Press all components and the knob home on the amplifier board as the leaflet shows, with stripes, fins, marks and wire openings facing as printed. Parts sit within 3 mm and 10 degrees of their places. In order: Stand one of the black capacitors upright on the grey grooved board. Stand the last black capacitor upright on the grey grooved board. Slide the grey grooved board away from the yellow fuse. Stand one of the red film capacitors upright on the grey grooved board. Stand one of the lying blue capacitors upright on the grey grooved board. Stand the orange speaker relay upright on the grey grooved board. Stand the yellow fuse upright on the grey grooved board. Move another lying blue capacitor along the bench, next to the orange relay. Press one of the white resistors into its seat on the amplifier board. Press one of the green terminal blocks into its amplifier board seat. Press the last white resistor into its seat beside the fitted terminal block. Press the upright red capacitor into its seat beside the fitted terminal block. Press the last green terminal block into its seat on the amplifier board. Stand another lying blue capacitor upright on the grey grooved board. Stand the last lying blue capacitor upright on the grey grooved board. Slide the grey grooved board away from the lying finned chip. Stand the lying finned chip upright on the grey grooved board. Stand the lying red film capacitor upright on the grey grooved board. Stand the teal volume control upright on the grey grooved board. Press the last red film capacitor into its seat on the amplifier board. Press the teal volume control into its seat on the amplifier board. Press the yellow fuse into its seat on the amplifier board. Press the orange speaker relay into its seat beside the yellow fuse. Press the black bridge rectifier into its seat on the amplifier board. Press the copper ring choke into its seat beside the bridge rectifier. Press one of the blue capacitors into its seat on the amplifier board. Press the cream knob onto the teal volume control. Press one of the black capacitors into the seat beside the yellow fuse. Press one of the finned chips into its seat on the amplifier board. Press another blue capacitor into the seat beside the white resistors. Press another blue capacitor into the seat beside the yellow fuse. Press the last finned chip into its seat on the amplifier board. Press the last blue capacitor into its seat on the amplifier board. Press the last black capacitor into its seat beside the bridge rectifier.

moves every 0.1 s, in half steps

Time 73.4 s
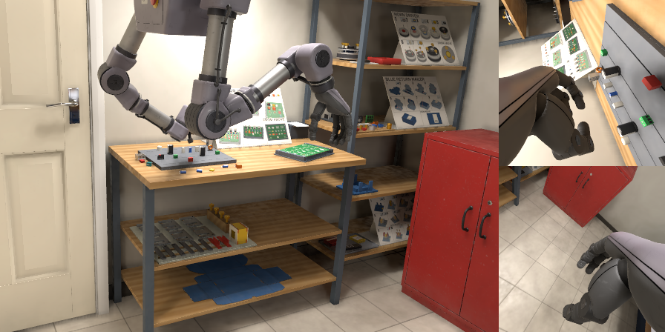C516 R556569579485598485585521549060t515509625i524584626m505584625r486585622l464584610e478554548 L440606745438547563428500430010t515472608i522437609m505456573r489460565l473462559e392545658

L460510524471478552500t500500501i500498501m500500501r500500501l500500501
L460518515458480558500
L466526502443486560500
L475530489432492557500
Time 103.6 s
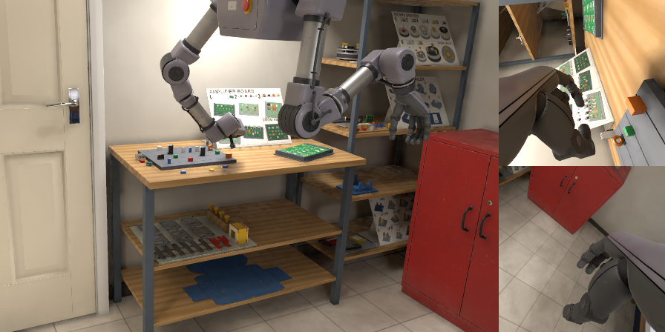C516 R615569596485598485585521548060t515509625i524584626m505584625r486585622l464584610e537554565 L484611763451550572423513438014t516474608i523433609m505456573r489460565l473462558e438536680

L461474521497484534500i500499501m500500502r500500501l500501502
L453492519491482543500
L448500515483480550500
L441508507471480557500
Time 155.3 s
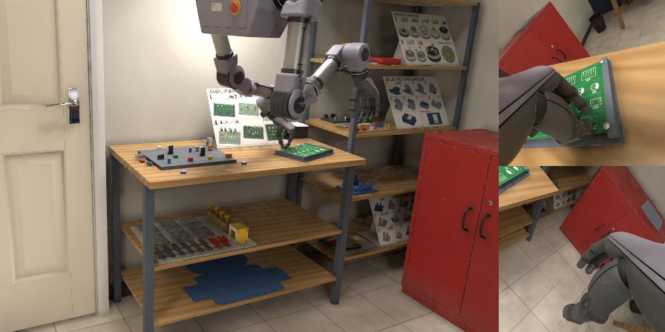C516 R601569682489598481570521569060t515509625i524584626m505584625r486585622l464584610e534554632 L550628804503600499405503531000t515464624i521444626m505455563r488458556l472460551e484548754

L496510498
L496510498
hold
hold
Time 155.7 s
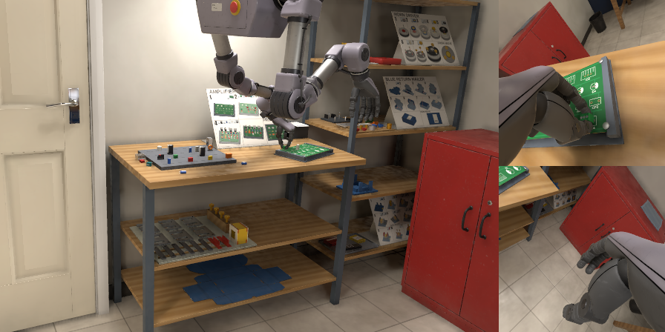C516 R601569682489598481570521569060t515509625i524584626m505584625r486585622l464584610e534554632 L550629804503600499405503531000t515464624i521444626m505455563r488458556l472460551e485548754

L495512496t505479492i498522490
L495514496t505477491i498523489
L492516495i498523488
L492516495
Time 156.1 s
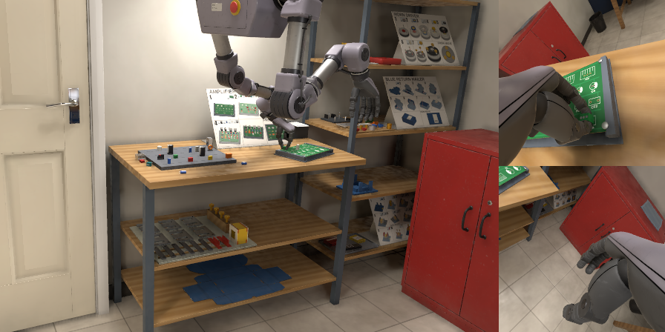C516 R601569682489598481570521569060t515509625i524584626m505584625r486585622l464584610e534554632 L549629804503600499405503530000t514463624i521444625m505455563r488458556l472460551e485548754

L492518495
L492516495
hold
Lt503478491
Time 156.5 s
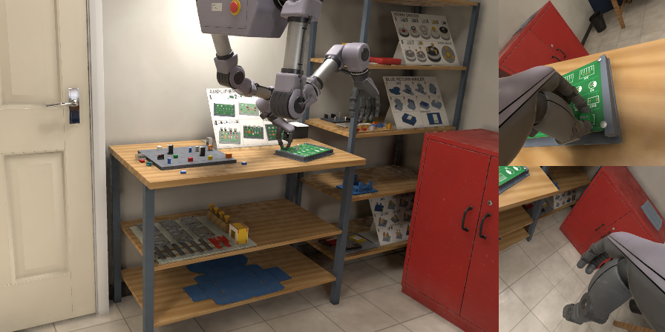C516 R601569682489598482570521569060t515509625i524584626m505584625r486585622l464584610e534554632 L549630803503600500405503530000t514463624i521443625m505455563r488458556l472460551e485548754

hold
L494514494
L496508498
L500502500t503483494i498518492
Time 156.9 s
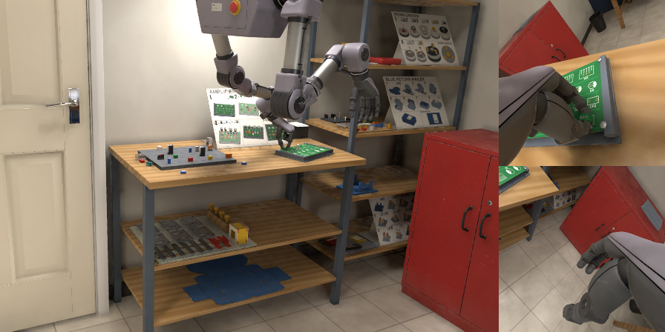C516 R601569682489598481570521569060t515509625i524584626m505584625r486585622l464584610e534554632 L549630803503600499405503530000t513463623i521444625m505455563r488458556l472460551e485548754

Lt501494498i499506498
Lt501500500i500499500
L500502500t500501500
Li500499500
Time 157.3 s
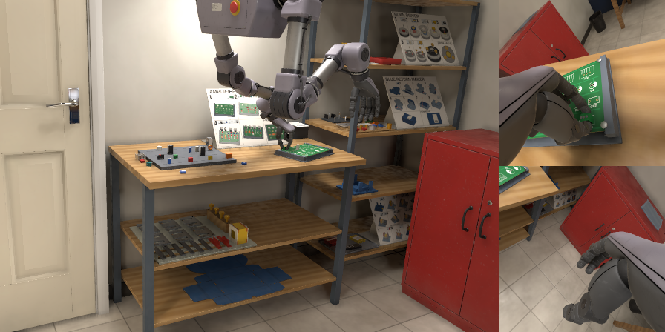C516 R601569682489598481570521569060t515509625i524584626m505584625r486585622l464584610e534554632 L549630803502600499405503530001t513464624i521442626m505455563r488458556l472460551e485547755

Lt500501500
Lt500503500i500497500
Lt500504500i500496500
Lt500504500
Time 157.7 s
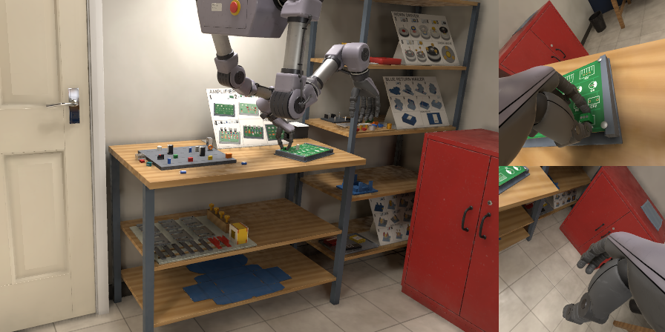C516 R601569682489598481570521569060t515509625i524584626m505584625r486585622l464584610e534554632 L549630804502600499405503530004t513466623i522439626m505455563r488458556l472460551e485547755

Lt500504500i500497500
hold
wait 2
Lt502503501m500501511r500502510l501503509
Lt503497500i500505499m500501510r500502509l501503508
